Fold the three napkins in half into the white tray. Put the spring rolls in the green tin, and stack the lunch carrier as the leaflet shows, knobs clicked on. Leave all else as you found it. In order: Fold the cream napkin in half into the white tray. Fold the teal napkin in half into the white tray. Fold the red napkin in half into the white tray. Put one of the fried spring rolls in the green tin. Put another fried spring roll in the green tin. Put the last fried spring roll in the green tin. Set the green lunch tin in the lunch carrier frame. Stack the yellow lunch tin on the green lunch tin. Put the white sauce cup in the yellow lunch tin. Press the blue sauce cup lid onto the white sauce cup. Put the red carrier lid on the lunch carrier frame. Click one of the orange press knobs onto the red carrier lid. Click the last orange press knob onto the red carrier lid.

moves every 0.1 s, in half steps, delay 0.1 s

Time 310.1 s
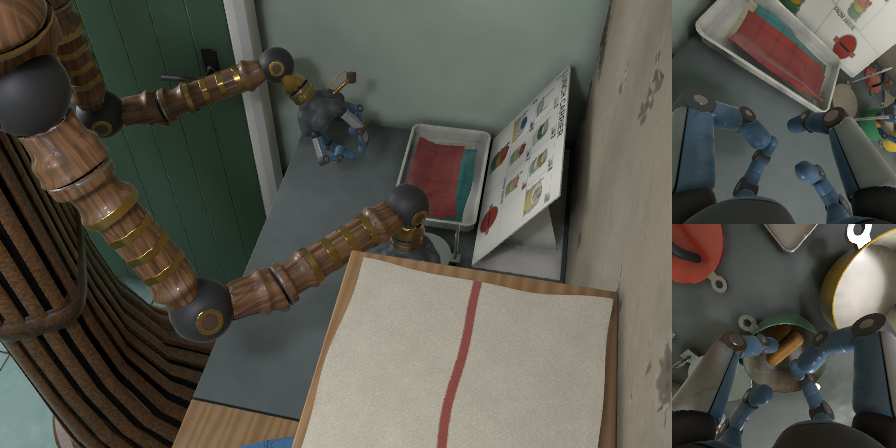C548 R517826484500600500401500511031t500475677i534500632m500525679r466500632e426758433 L494813582562574473564433463027t500520672i534500632m500473679r466500632e349772580

Rt500501499 Lt500499499
Rt500504498 Lt500500501
R498488500t500506497
R498478500t500505498
R498470500 Lt500500499
R498466500t500501499 Lt500501500
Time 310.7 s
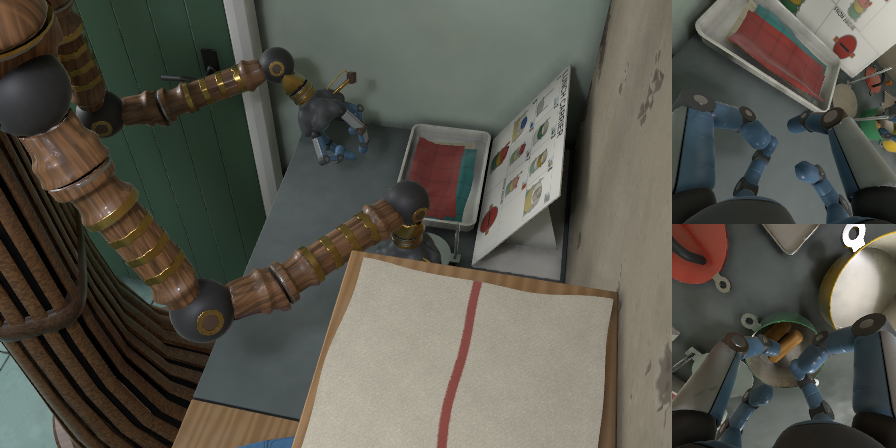C548 R517823484500600500401500511025t500480674i534500632m500525679r466500632e426758432 L494813582562574473564433463027t500520672i534500632m500473679r466500632e349772580

R498466498500502500500t500500499 Lt500500499
R501468496500506500500 Lt500499499
R506466485500514500500t500501499
R511466476500522500500t500502499 Lt500500501
R514474468500530502500t500501500 Lt500501502
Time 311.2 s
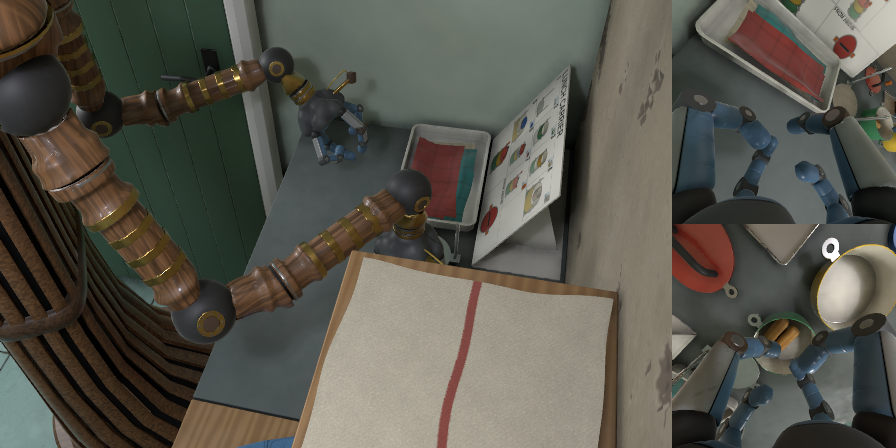C548 R518814481501600500402501519024t500481673i534500632m500525679r466500632e427757431 L494813582562574473564433463026t500519671i534500632m500473679r466500632e349772580

R516482466500532502500t500500501 Lt500501501
R518490465498532500500
R516496466498530498500t500500499
R516498466498530498500t500499500 Lt500500499
R516498466500532500500t500500499
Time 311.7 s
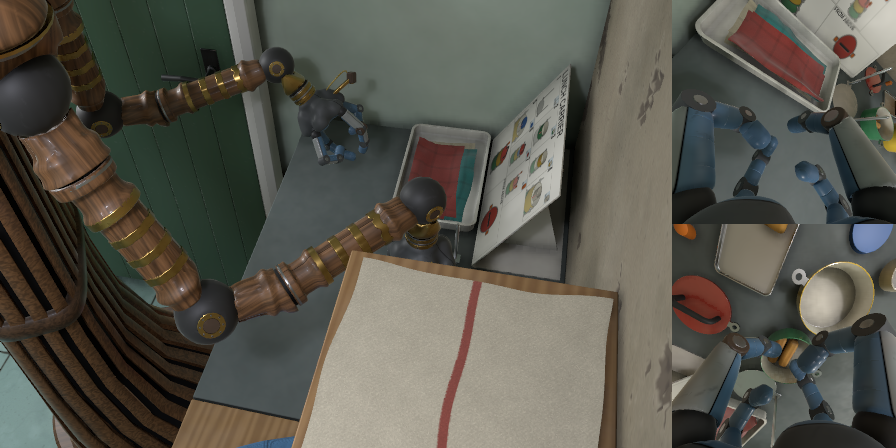C548 R523811472500600500412500547024t500482673i534500632m500525679r466500632e428756430 L494813582562574473564433463027t500520672i534500632m500473679r466500632e349772580

R518500465500534500500t500501499 Lt500499499
R517500463498534498500 Lt500500501
R519498463498534498500t500501500
R519500463498536498500t500499502
R517500463498536498500t500499501 Lt500500499
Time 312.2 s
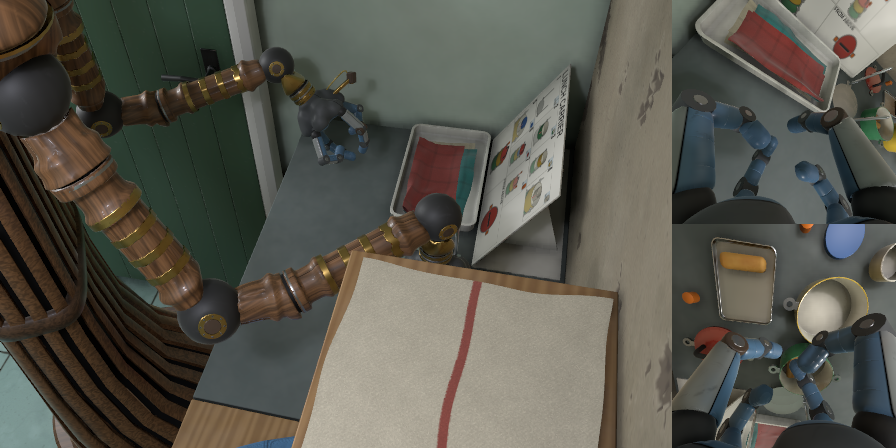C548 R529812462500600499432501573023t500483672i534500632m500525679r466500632e430755430 L494813582562574473564433463027t500520672i534500632m500473679r466500632e349772580

R517500461498534498500t500500499 Lt500501500
R519500461498534498500t500499500 Lt500500499
R519500463498534498500t500500499 Lt500499499
R519500463498532498500t500501499
R517502463498530498500 Lt500500501
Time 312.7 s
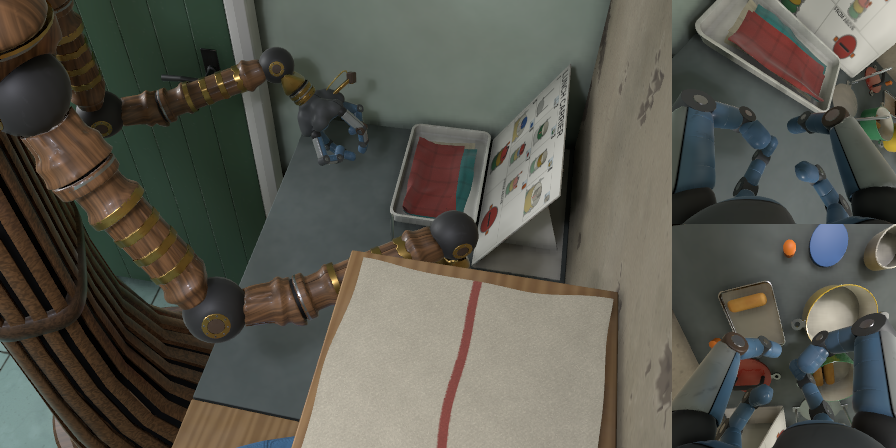C548 R535812451500600498460502592024t500482672i534500632m500525679r466500632e433754429 L494813582562574473564433463027t500519671i534500632m500473679r466500632e349772580

R516502466498530498500t500500501 Lt500501502
R514502468498530498500t500499502 Lt500501501
R514502468498526498500t500499501
R514502470498524498500
R514502472496524499500t500499500 Lt500500499
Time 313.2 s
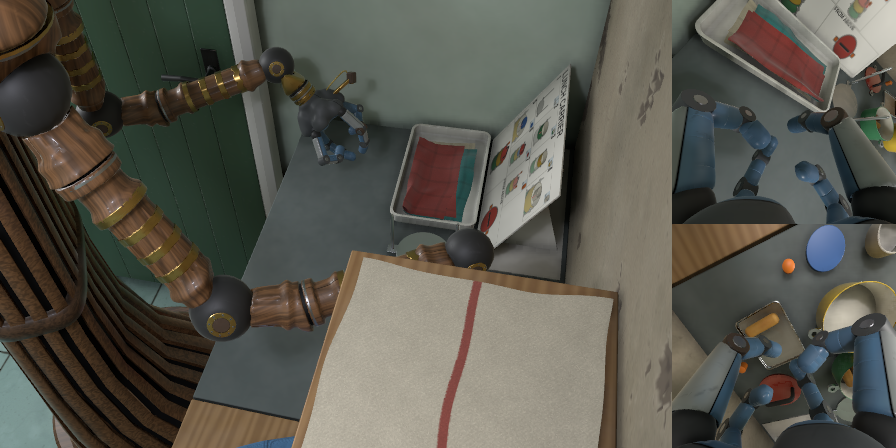C548 R540814441500600496486504599024t500482673i534500632m500525679r466500632e436751428 L494813582562574473564433463027t500520672i534500632m500473679r466500632e349772580

R513506474496522499500t500500499
R509516475498518498500 Lt500499499
R509526477498516498500t500501499 Lt500500501
R508530481498514498500
R506530485498512498500t500499502
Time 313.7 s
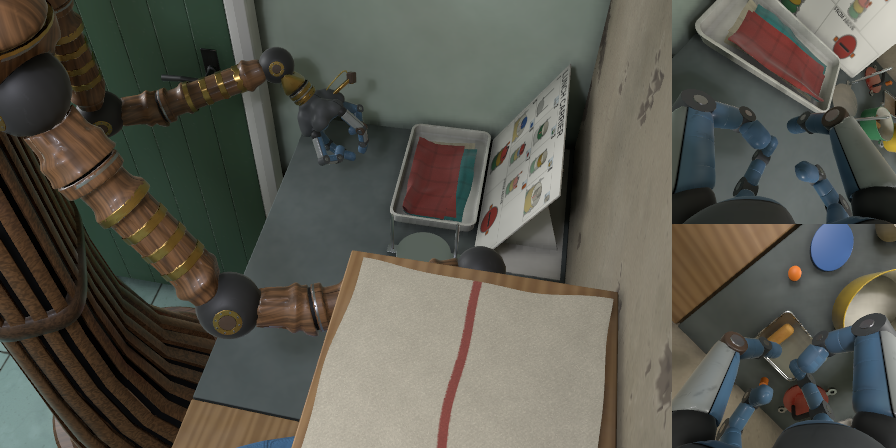C548 R543819434499600494505506600023t500482672i534500632m500525679r466500632e439749428 L494813582562574473564433463027t500520672i534500632m500473679r466500632e349772580

R504526487498510498500t500500501 Lt500500499
R503520490498508500500t500500499 Lt500501500
R499510494500504500500t500500499 Lt500500499
R498500500 Lt500499499
R496496503500500498500t500501499
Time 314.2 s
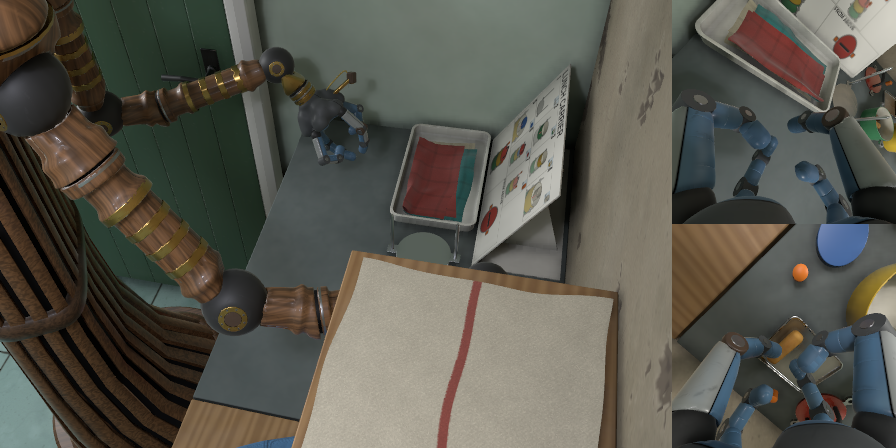C548 R545825431499600493512507599024t500482672i534500632m500525679r466500632e441748429 L494813582562574473564433463027t500520672i534500632m500473679r466500632e349772581

Rt500501499 Lt500500501
Rt500500501 Lt500501502
R498498500t500496502m500502500 Lt500501501
Rt500497501e507492495
Rt500497500
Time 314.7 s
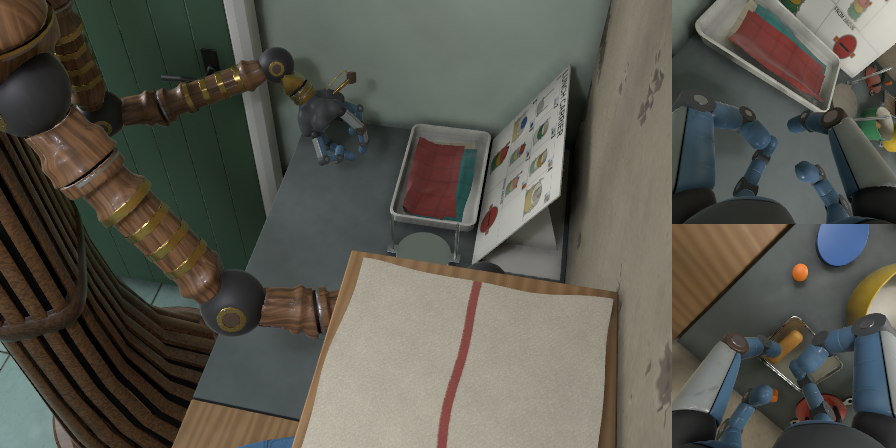C548 R545825431499600493512507599026t500481673i534500632m500526679r466500632e441748429 L494813582562574473564433463027t500520673i534500632m500473679r466500632e349772580

Lt500500499
Rt500500499
Rt500501499 Lt500499499
Rt500502499 Lt500499500
Rt500501500 Lt500501501
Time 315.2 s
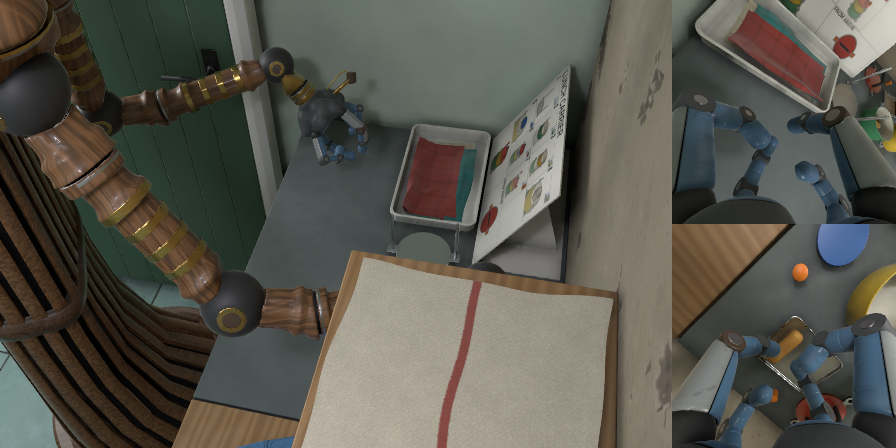C548 R545825431499600493512507599028t500480672i534500632m500527679r466500632e441748428 L494813582562574473564433463027t500520671i534500632m500473679r466500632e349772581

Rt500499501 Lt500501501
Rt500499501 Lt500500499
Rt500500499 Lt500500499
Rt500500499 Lt500500499
Rt500500499 Lt500499499
Rt500501499 Lt500499500
